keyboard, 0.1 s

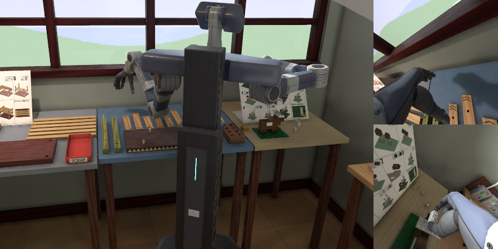R 516 633 1828, -1 100 -1, 99 1 16, 15, tips 16 26 124, 17 66 125, 6 45 63, -10 43 56, -22 42 50. L -323 637 1974, 0 100 0, 68 0 -73, 96, tips 15 12 123, 21 -106 124, 4 -106 125, -13 -107 122, -28 -104 102. Base. Camera 804, 1 39 92, 100 -3 0

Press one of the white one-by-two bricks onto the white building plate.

R> a5 f7 w4 x15
